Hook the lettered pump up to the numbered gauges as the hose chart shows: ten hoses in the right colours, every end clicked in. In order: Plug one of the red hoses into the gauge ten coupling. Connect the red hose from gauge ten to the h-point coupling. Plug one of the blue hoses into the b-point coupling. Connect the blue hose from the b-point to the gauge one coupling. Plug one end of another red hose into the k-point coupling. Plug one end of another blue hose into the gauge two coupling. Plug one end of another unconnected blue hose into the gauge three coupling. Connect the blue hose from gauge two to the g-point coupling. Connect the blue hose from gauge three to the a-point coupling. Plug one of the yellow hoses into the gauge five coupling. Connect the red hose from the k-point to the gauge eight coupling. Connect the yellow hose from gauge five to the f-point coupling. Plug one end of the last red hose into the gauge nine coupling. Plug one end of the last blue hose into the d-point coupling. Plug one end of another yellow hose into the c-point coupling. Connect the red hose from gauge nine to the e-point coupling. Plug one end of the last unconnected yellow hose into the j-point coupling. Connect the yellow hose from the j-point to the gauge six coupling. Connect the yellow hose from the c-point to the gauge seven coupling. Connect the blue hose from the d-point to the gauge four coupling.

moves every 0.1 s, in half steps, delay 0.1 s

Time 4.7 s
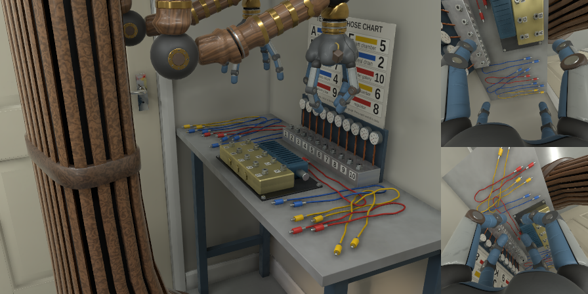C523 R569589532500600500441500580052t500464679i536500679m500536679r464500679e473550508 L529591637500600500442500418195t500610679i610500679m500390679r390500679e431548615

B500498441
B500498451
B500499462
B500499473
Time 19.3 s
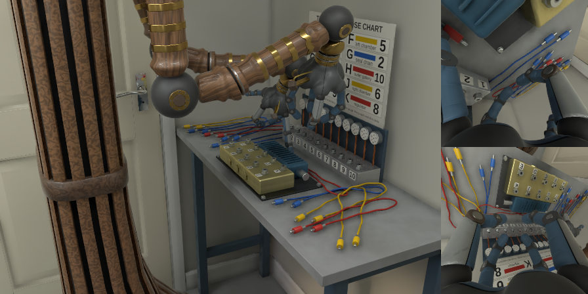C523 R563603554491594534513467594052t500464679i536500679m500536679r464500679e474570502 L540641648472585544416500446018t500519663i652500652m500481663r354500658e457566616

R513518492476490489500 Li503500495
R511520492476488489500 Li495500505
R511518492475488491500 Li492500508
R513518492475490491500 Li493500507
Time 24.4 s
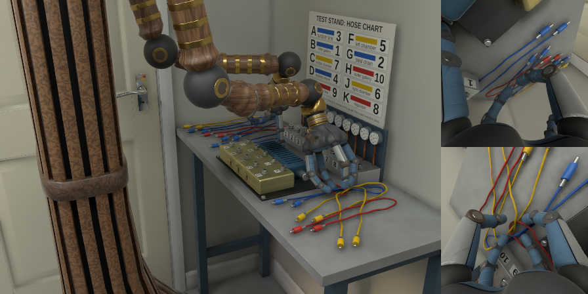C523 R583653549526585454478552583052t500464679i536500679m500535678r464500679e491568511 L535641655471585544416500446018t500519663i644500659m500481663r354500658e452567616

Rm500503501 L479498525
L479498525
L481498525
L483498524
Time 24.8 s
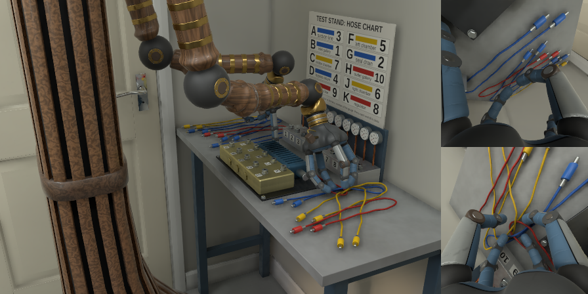C523 R583653549526585454478552583052t500464679i536500679m500535678r464500679e491568511 L530641661471585544416500446018t500519663i644500659m500481663r354500658e448568616

L483500524
Rm500504502 L483500524
L485498520
L489498512
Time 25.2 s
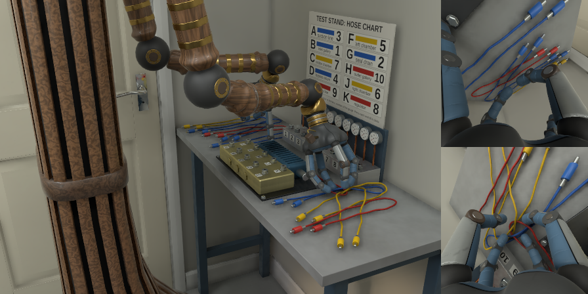C523 R583653549526585454478552583052t500464679i536500679m500535678r464500679e491568511 L527641667471585544416500446018t500519663i644500659m500481663r354500658e445569616

hold
hold
hold
hold
Rm500505501
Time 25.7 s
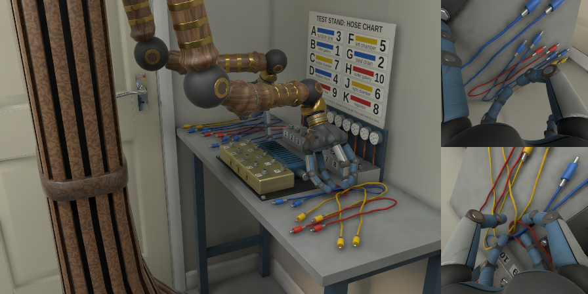C523 R583653549526585454478552583052t500464679i536500679m500535679r464500679e491568511 L526641669471585545416500446018t500519663i644500659m500481663r354500658e444569616

L500498498
L501498496
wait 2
Rm500505502 L498498500
L498496498
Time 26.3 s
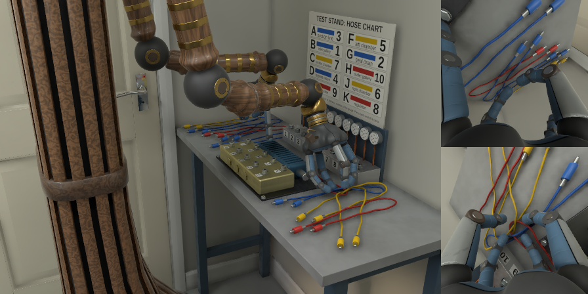C523 R583653549526585454478552583052t500464679i536500679m500535678r464500679e491568511 L526641668471585545416500446018t500519663i644500659m500481663r354500658e445569616

L501480494
L508464485
L518464471
L527472458
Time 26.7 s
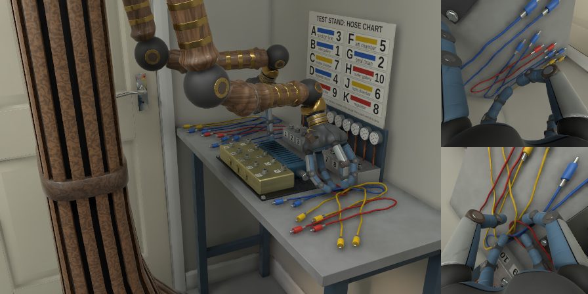C523 R583653549526585454478552583052t500464679i536500679m500536679r464500679e491568511 L528636666472585545416500446018t500519663i644500659m500481663r354500658e445569616

L533484447
L541494442
L541498442
L535498447
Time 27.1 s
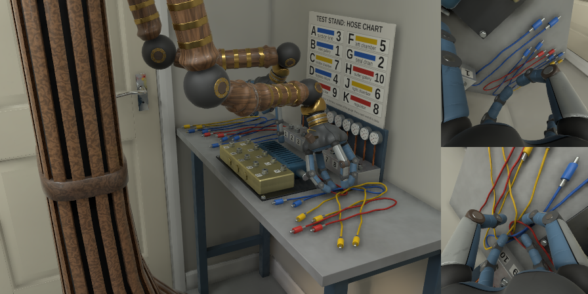C523 R583653549526585454478552583052t500464679i536500679m500536679r464500679e491568511 L536634654471585545416500446018t500519663i644500659m500481663r354500658e451567616

L525498458
L518498471
L510500483
L503502492
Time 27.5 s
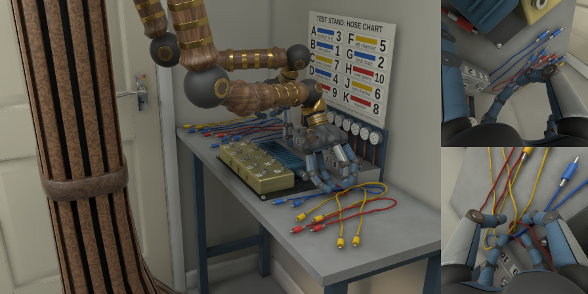C523 R583653549526585454478552583052t500464679i536500679m500536679r464500679e491568511 L541633646471585545416500446018t500519663i644500659m500481663r354500658e457566615

hold
hold
hold
Rm500505502 L490510499
L482520498
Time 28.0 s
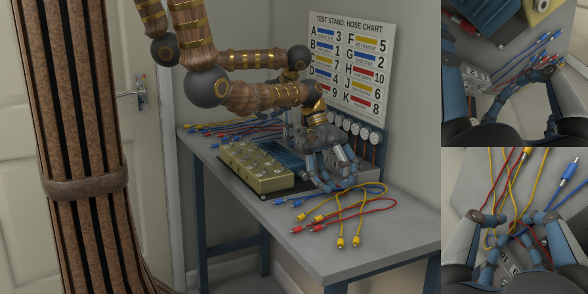C523 R583653549526585454478552583052t500464679i536500679m500536679r464500679e491568511 L542634645471585545416500446018t500519663i644500659m500481663r354500658e458566615

L479522497
L484520498
L490518501
L495512505
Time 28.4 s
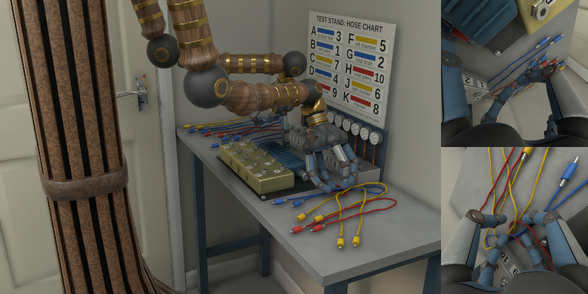C523 R583653549526585454478552583052t500464679i536500679m500536679r464500679e491568511 L538639645471585545416500446018t500519663i644500659m500481663r354500658e455566614

L490506513
L483502522i502500498
L481500527i502500498
L480500529i502500498
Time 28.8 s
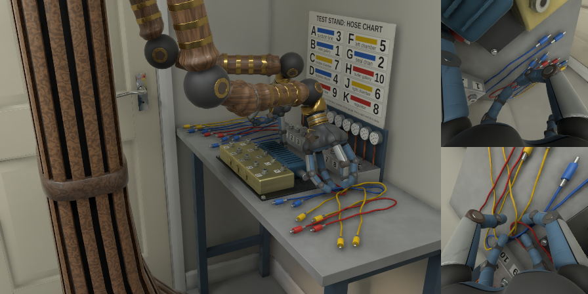C523 R583653549526585454478552583052t500464679i536500679m500536679r464500679e491568511 L536641648471585544416500446018t500519663i645500658m500481663r354500658e453567615

L480498531i503500498
L482498531i503500497
L484500528i503500497
L481500527i498499501
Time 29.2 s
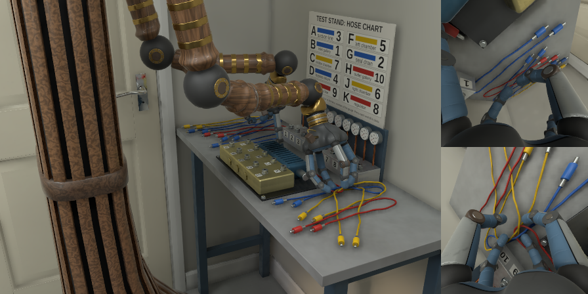C523 R583653549526585454478552583052t500464679i536500679m500536679r464500679e491568511 L533640655472585544416500446018t500519663i649500654m500481663r354500658e449568615

L481500527i496499503
L483500526i495500504
L486500528i497500502
L486498528i498500503
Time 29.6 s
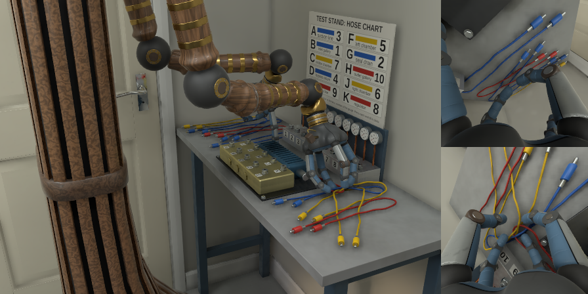C523 R583653549526585454478552583052t500464679i536500679m500536679r464500679e491568511 L529641661472585544416500446018t500519663i646500656m500481663r354500658e446568615

L485498526i499500502
L487496522i500500501
Rm500506502 L493486511
L500474500
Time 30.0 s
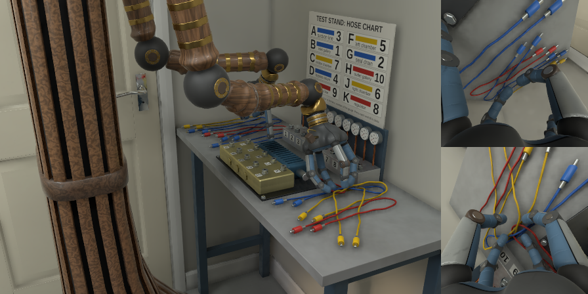C523 R583653549526585454478552583052t500464679i536500679m500536679r464500679e491568511 L527640667471585544416500446018t500519663i646500658m500481663r354500658e445569616

L501470496
L501474494
L501484496
hold
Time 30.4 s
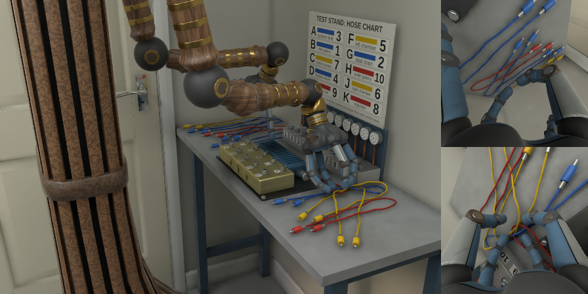C523 R583653549526585454478552583052t500464679i536500679m500536679r464500679e491568511 L527634666472585545416500446018t500519663i646500658m500481663r354500658e444569616

L498498500
hold
L499498496
L508500481
L518500465
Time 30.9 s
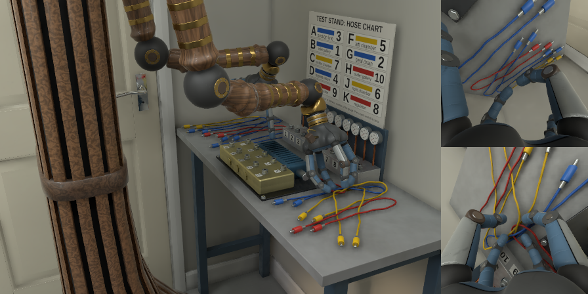C523 R583653549526585454478552583052t500464679i536500679m500536679r464500679e491568511 L527634666471585545416500446018t500519663i646500658m500481663r354500658e445569616

L524500456
L526500454
L524500454
L522500457
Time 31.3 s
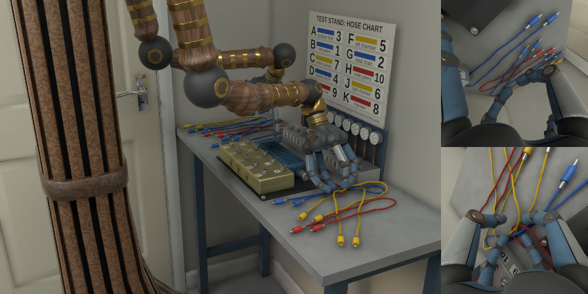C523 R583653549526585454478552583052t500464679i536500679m500536679r464500679e491568511 L532634657471585545416500446018t500519663i646500658m500481663r354500658e449568615

L516500466
L511498476
L506500485
L503502492
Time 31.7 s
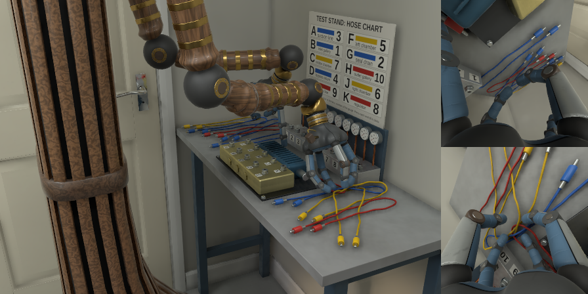C523 R583653549526585454478552583052t500464679i536500679m500536679r464500679e491568511 L536635650471585545416500446018t500519663i646500658m500481663r354500658e452567615

hold
hold
hold
L500510502500506500500
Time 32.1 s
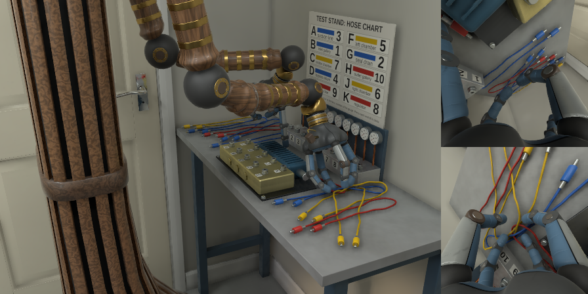C523 R583653549526585454478552583052t500464679i536500679m500536679r464500679e491568511 L537635649471585545416500446018t500519663i646500658m500481663r354500658e453567615

L504522501500512500500
L504524501500510500500
Rm499506501 L500520500500506498500
L496516503
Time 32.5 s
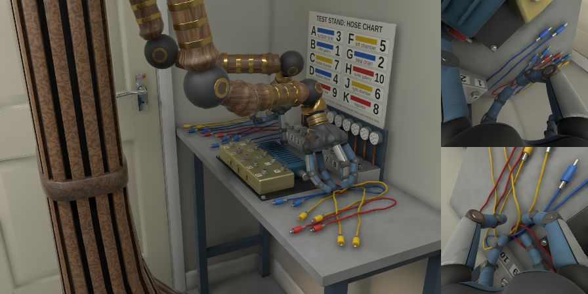C523 R583653549526585454478552583052t500464679i536500679m500536679r464500679e491568511 L538639649474585546412499452018t500519663i646500658m500481663r354500658e453567615

L493512507
L488508518i499500501
Rm500505502 L481504527i499501501
L478500531
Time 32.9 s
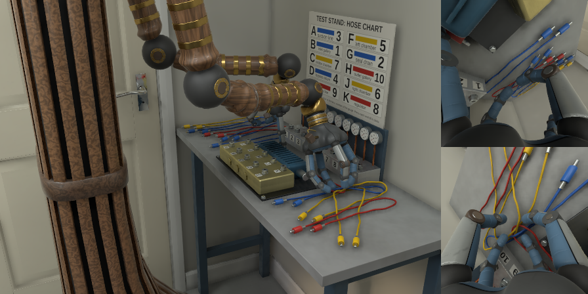C523 R583653549526585454478552583053t500464679i536500679m500536678r464500679e491568511 L537642652475586546412500452018t500519663i649500655m500481663r354500658e451567615

L476500533i497501502
L478502535i496500503
L481502537
Rm500505503 L481500539i496500504
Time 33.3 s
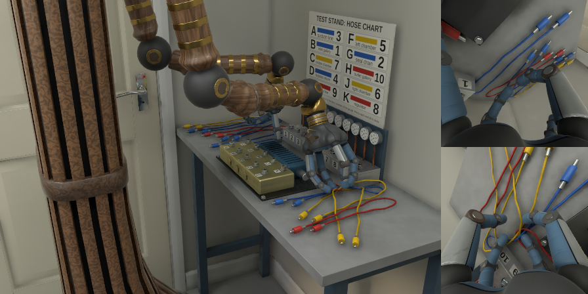C523 R583653549526585454478552583053t500464679i536500679m500536678r464500679e491568511 L533642659476586545412500452018t500519663i651500652m500481663r354500658e447568615

L479500541
L477502541i495500505
Rm500504502 L478500535i493500507
L487488522i491500508
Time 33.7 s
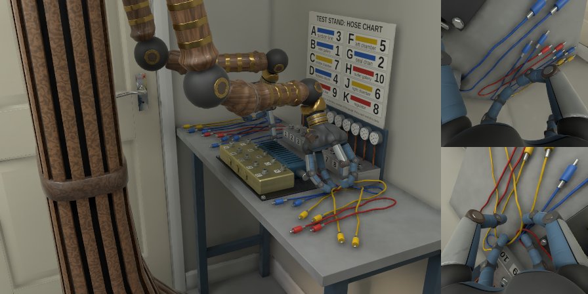C523 R583653549526585454478552583053t500464679i536500679m500536679r464500679e491568511 L529642667476586544412500452018t500519663i652500651m500481663r354500658e445569616

L497474506i491500508
L504464497i498500502
L503466494i502500499
Rm500504501 L499478496
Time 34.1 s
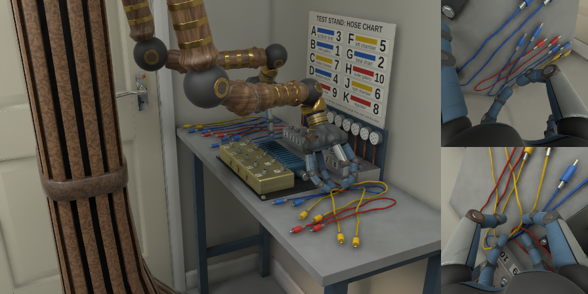C523 R583653549526585454478552583053t500464679i536500679m500536679r464500679e491568511 L529636669475585546412500452018t500519663i644500659m500481663r354500658e444569616

hold
hold
hold
L513500480
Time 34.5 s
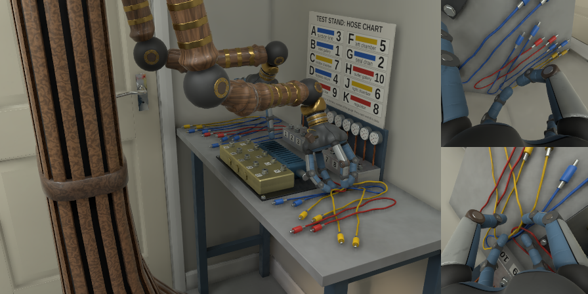C523 R583653549526585454478552583053t500464679i536500679m500536679r464500679e491568511 L529634669475585546412500452018t500519663i646500658m500481663r354500658e444569616

L527500462
L534498453
L532498453
L527500462
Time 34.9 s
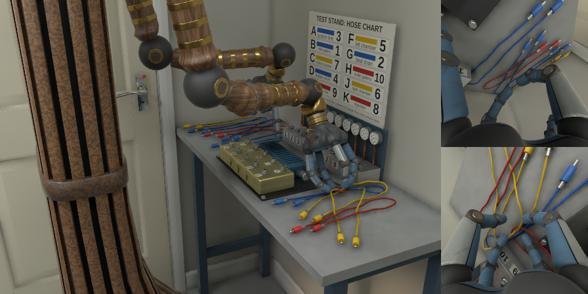C523 R583653549526585454478552583053t500464679i536500679m500536679r464500679e491568511 L535635661475585547412500452018t500519663i646500658m500481663r354500658e448568616

L518500471
L512500482
L505500489
hold
